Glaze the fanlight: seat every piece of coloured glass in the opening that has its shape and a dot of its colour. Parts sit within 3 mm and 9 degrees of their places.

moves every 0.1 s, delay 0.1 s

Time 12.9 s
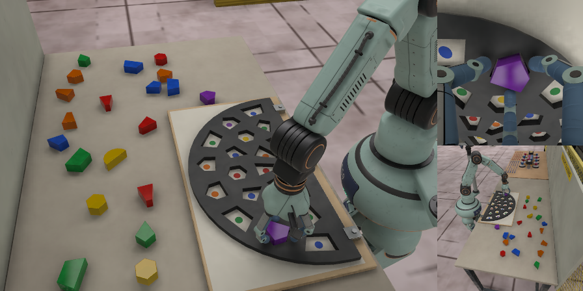C543 R535672366500600498410500544055t500464646i531518647m469517646e585555411

R500493500
R498487500
R494487503500499500500
R487489507500498500500
R476491512500496500500
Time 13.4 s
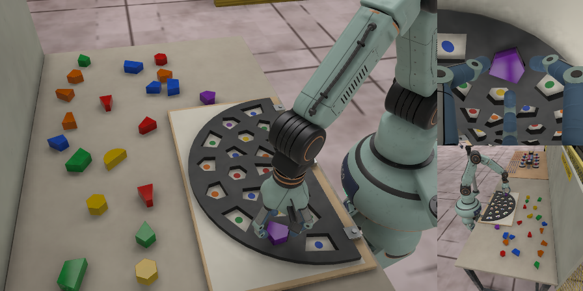C543 R533667367499600498410500543056t500464646i531518647m469518646e586554413

R465492516500494500500
R456493521501492500500
R450495524501492500500
R448496526501491500500
R448497526501491501500
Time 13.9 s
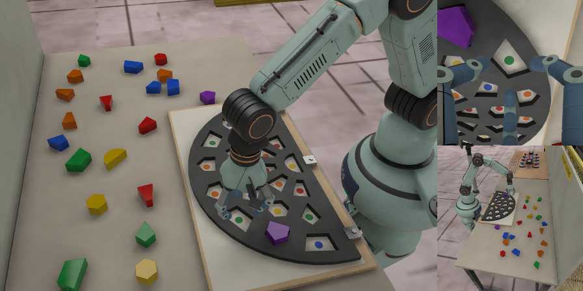C543 R511663378500600499405501531056t500464646i531518647m469518646e578558415

R448498526500491501500
R448499526500491501500
R448501525501492501500
R449502525501492501500
R456504522501492500500
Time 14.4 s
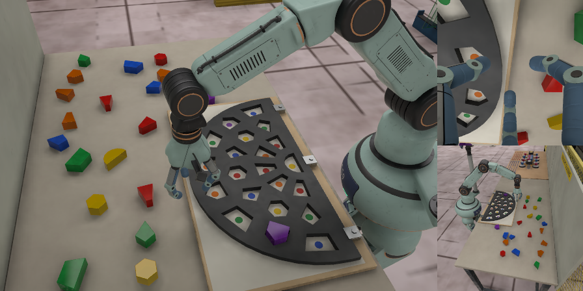C543 R482662392500600500401500515056t500464646i531518647m469518646e561570418

R465505517500494501500
R476505512500496501500
R487505507
R494504503501499501500
hold
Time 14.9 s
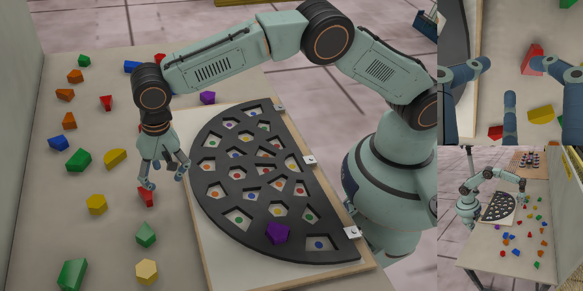C543 R468665399500600500400500506056t500464646i531518647m469518646e549583420

hold
hold
B502501505
B509505518
B518511535
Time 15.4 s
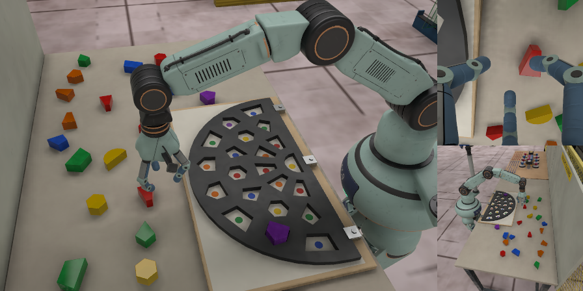C543 R468665397500600500400500505056t500464646i531518647m469518646e549583419

B526517550
R498502498500500499500 B531520560
B532520562
R500500500 B529518556
B522514543
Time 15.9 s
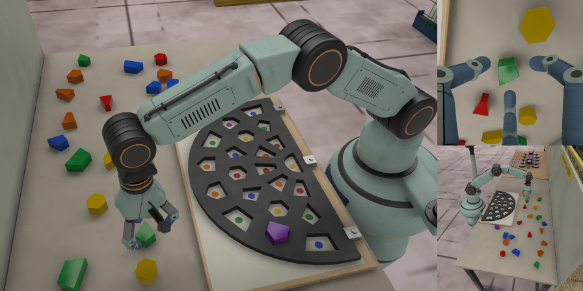C543 R464665356500600500401500485056t500464646i531518647m469518646e540583397

B513508527
hold
hold
hold
hold
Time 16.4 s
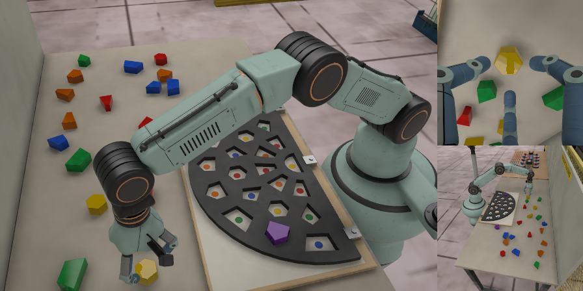C543 R465665344500600500402500478056t500464646i531518647m469518646e537584386

hold
hold
hold
R501506502500499500500
R500513503500498500500
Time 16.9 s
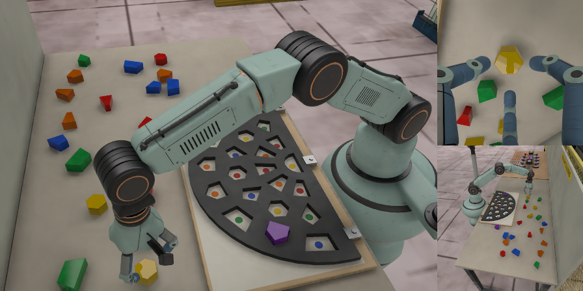C543 R465665344500600500402500478056t500464646i531518647m469518646e538584386

R500514503500498500500
R501512503500498500500
R501507502
hold
hold
